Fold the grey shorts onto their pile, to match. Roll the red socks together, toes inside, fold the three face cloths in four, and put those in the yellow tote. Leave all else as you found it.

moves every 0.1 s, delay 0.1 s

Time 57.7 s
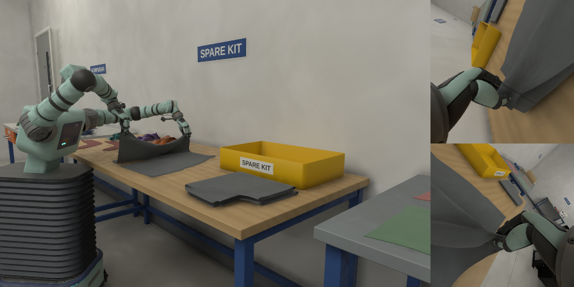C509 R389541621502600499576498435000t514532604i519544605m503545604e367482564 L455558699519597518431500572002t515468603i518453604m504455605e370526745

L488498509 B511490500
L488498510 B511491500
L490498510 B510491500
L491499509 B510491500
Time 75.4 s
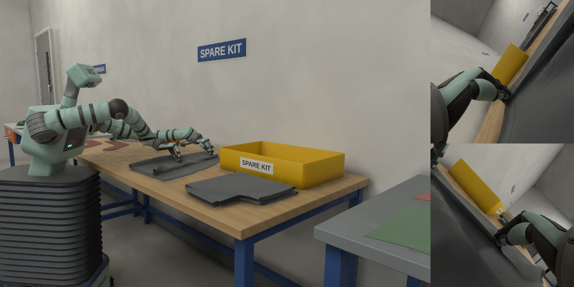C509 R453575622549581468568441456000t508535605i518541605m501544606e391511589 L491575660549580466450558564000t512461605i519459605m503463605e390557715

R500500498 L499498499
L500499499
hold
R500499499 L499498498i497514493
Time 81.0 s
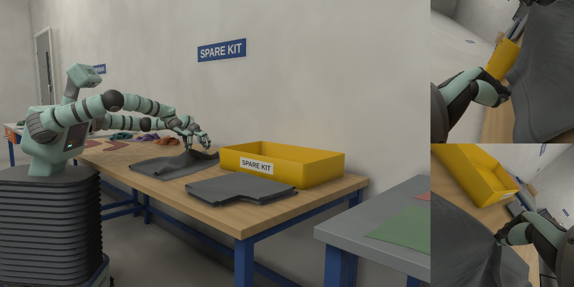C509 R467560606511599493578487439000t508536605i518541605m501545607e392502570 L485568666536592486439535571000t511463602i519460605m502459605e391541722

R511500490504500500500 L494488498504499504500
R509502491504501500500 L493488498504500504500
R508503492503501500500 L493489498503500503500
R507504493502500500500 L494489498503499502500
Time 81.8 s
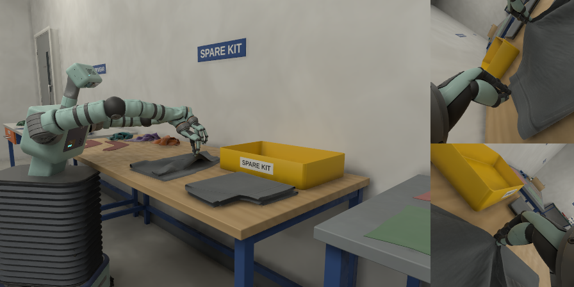C509 R476564600508600502578495437000t508536605i518540605m501545607e395510568 L481560666528596496435522573000t511462602i520457606m502459605e392533721

R504514496 L494491498502499502500i499502499
R503513496501500499500 L495492498
R501511497501500499500 L495494498501500501500
R500506498 L496496498501500501500t500499500
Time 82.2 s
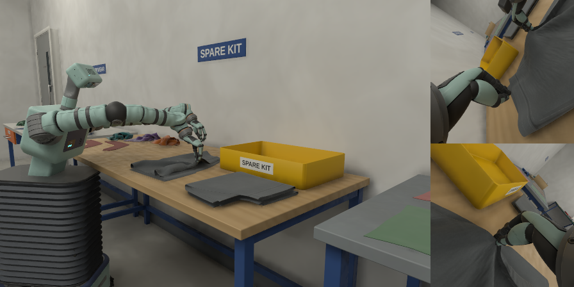C509 R479571599508600504577496437000t508536605i518540605m501545607e396515569 L479557665525597499434519572000t511463602i519459605m503458605e392531721

L498497499
R498499499 Li501499500
Lt500498499
hold
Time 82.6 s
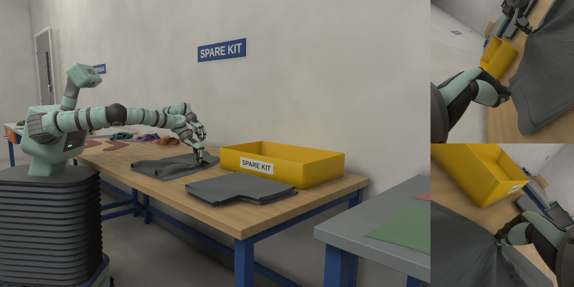C509 R479573599508600504577496437000t508536605i518540605m501545607e396516569 L478557665524597499433517573000t511463603i519460605m503458605e392530721

hold
hold
Lt499499500
Lm500501500
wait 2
R499500500
R500502501
R501503502 L499499499t500499499
R501502502
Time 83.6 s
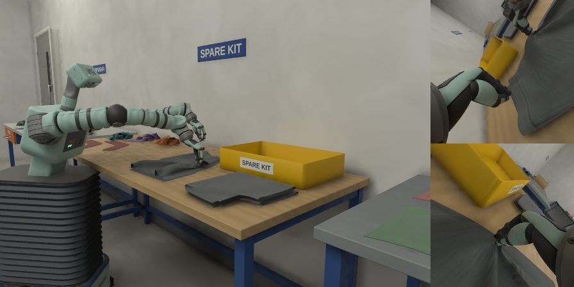C509 R480574599508600504577496437000t508536605i518540605m501545607e396517570 L478557665524597499433517573000t511463603i519460605m503458606e392530721

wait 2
R498498498
hold
Rt507525490
Rt506513496i499496498m502497498
Rt505490500i500516502m501513499
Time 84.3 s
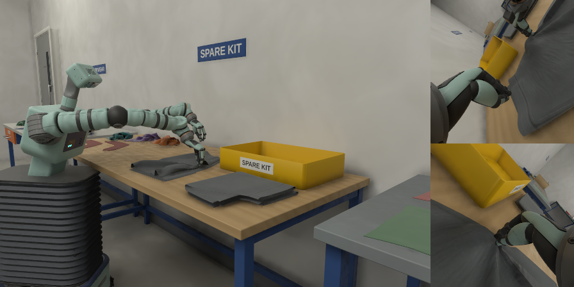C509 R480575600508600504577496437000t508536605i518540605m501545607e396519571 L479557665524597499433517573000t511463602i519460605m503459606e392530721

R498498499t505474500i500525501m502522499
Rt505471499i499528499m501524498
Rm501516499
Rt500490499i500509499
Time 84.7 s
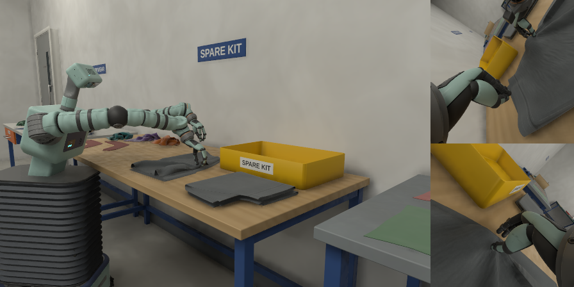C509 R481575600508600504577496437033t512517606i518562606m503564606e396519571 L479557665524597499433517573000t511463602i519460605m503459606e392530721

Rt500497500
hold
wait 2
R498497499
R498496499 Lm500501499
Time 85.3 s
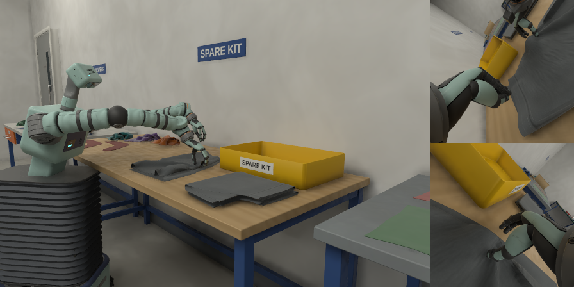C509 R481575600508600504577496437051t513507605i518571605m503571605e396519571 L479557665524597499433517573000t511463602i519460605m503459606e392530721

R497495499
R497493498
R495487498
R493481497
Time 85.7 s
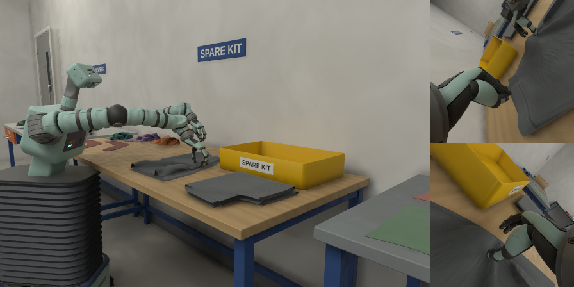C509 R480573600508600504577496437051t513507605i518571605m503571605e396518571 L479557665524597499433517573000t511463602i519459605m503459605e392530721

R491478496
R490478496
R488482495500500501500
R485485494500500502500
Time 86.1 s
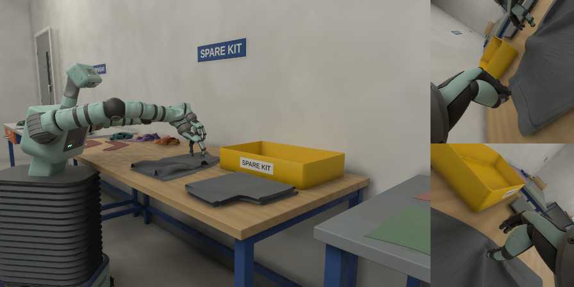C509 R477564599509600504578496437051t513507605i518571605m503571605e395511567 L479557665524597499433517573000t511463602i519459605m503459605e392530721

R481487490499501503500 Lt499499500
R476489487499501503500
R470490484499501503500
R465491480498501503500
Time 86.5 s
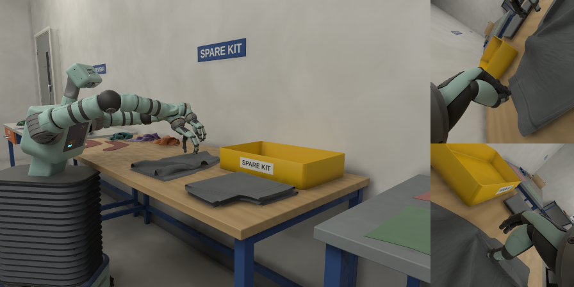C509 R468559595506600503577498436051t513508605i518571605m503571605e392503559 L479557665524597499433517573000t511463602i519459605m503459605e392530721

R461492477498501504500
R460494477499501504500
R465496480499502503500
R474497485
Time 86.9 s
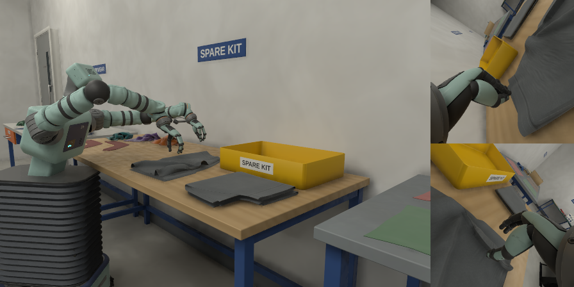C509 R452557585502600501576499435051t513508605i518571605m503571605e386493546 L478557665524597499433517573000t511463602i519459605m503458605e392530721

R485498491
R494499497500500502500
hold
hold
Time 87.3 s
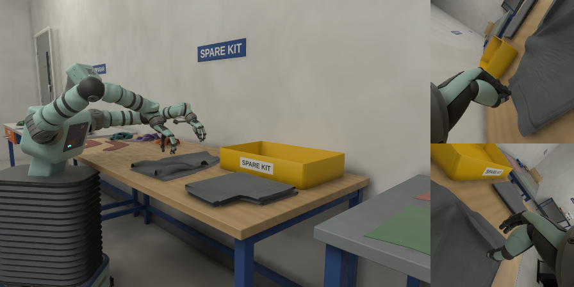C509 R447557582500600500576500435051t513508605i518571605m503571605e383491541 L479557665524597499433517573000t511463602i519459605m503458605e392530721

Li499500500
R499498499
R498500497
R497503493500501500500
R495507487
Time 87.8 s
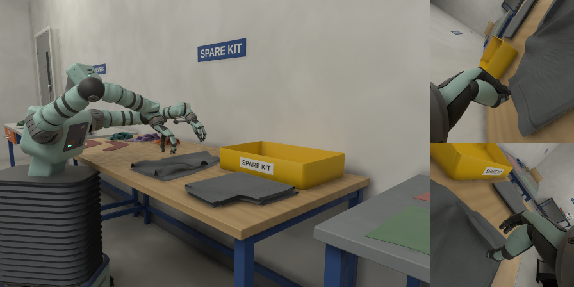C509 R447557582500600500576500435051t513508605i518571605m503571605e383491540 L479557665524597499433517573000t511463602i519458605m503458605e392530721

R493511483500502500500
R493513482500503500500
R493514485
R494513489500502500500
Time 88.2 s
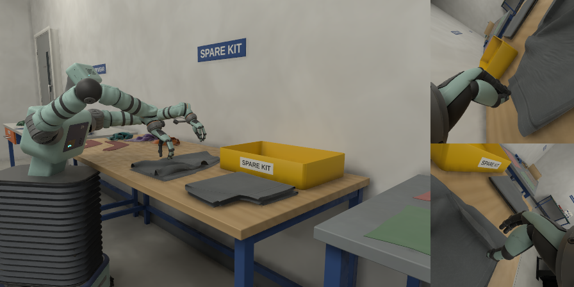C509 R445562575500600500574500432051t513508605i518571605m503571605e382493536 L479557665524597499433517573000t510463602i519458605m503458605e392530721

R496512492 Li500501499
R497512494
R497512496
R497512497500501500500
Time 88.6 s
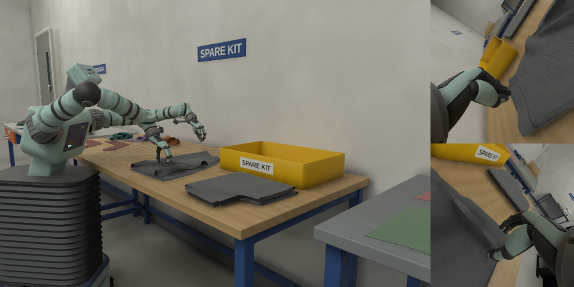C509 R443568572500600500573500431051t513508605i518571605m503571605e382495533 L479557665524597499433517573000t510463602i519459605m503458605e392530721

R497511497e505512498 Lt500499499
R498509498
R498507499 Lt500499499
R498504500
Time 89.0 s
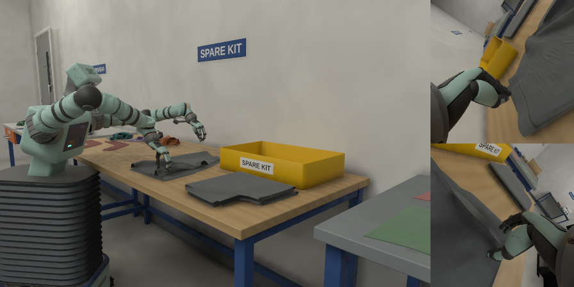C509 R443574571500600500572500431051t513508605i518571605m503571605e383499532 L479557665524597499433517573000t510464602i519460605m503458605e392530721

hold
R499499499
hold
hold
Rt500505500i500495500m500495500
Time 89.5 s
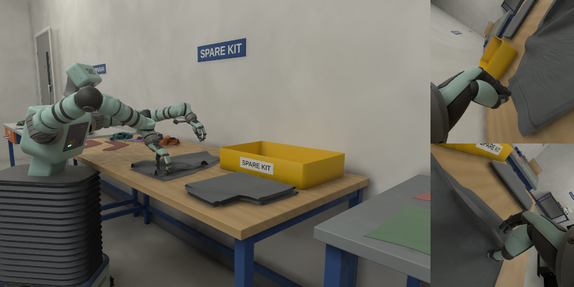C509 R442575571500600500572500431051t513508605i518571605m503571605e384500532 L479557665524597499433517573000t510464602i519460605m503459605e392530721

hold
Rt500505500i500495500m500495500
Rt500504500i500495500m500495500
Rt500504500i500495500m500495500
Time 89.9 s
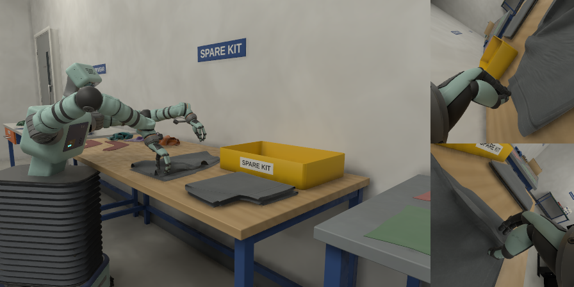C509 R442575571500600500572500431041t513512605i518566605m503566605e384500532 L479557665524597499433517573000t510464602i519460605m503459605e392530721

Rt500504500i500495500m500495500 Lt500499500
Rt500504500i500495500m500495500
Rt500504500i500495500m500495500
Rt500505500i500495500m500495500 Lt499499499
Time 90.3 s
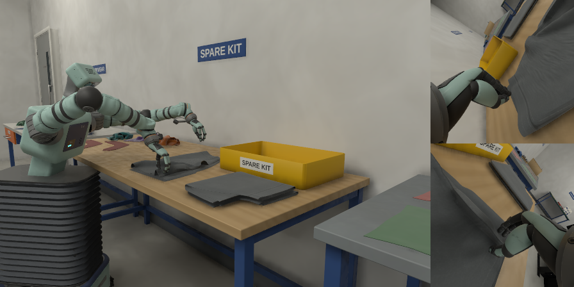C509 R442575571500600500572500431030t513517605i518560605m503560605e384500532 L479557665524597499433517573000t510464602i519460605m503459605e392530721

Rt500505500i500495500m500495500
Rt500505500i500495500m500495500
Rt500505500i500495500m500495500 Li501498501
Rt500505500i500495500m500495500
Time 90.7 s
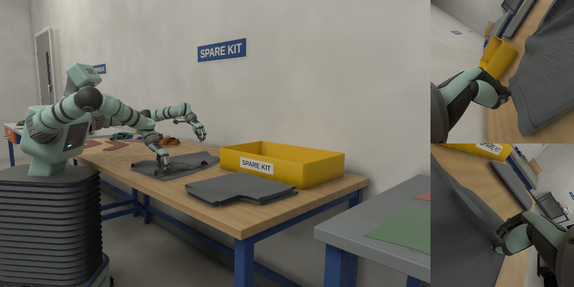C509 R442575571500600500572500431019t513522605i518554605m503553605e384500532 L479557665524597499433517573000t510464602i518460605m503459605e392530721

Rt500506500i500495500m500495500
Rt500506500i500495500m500495500
Rt499506500i500495500m500495500 Li500501500
Rt499506500i500495500m500495500 Li499501500
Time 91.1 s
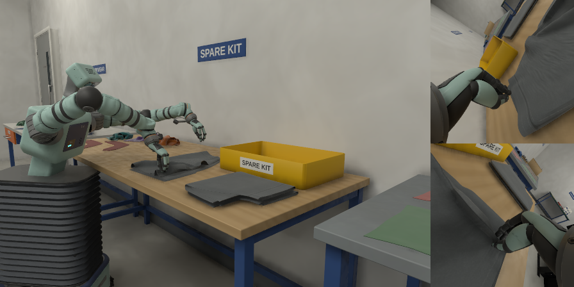C509 R442575571500600500572500431006t513529605i518548605m503547605e384500532 L479557665524597499433517573000t510464601i519458605m503459605e392530721

Rt500506500i500494500m500495500
Rt500506500i500494499m500495500
Rt500507499i500493498m500494500 Li500501500
Rt500509499
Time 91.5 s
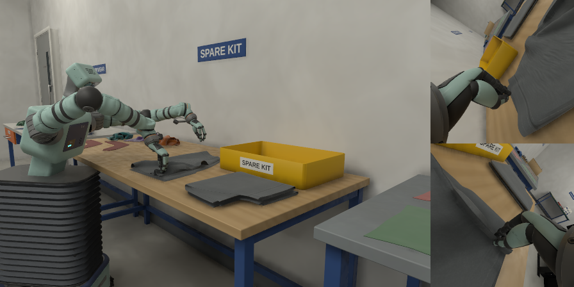C509 R442575571500600500572500431000t513532606i519544606m503543606e384500532 L479557665524597499433517573000t510464601i519459605m503459605e392530721

Rt501513496i498493497m501496498
Rt502521492i497488495m501494496
Rt503529488i497483492m501490494 Li499501500
Rm501490495
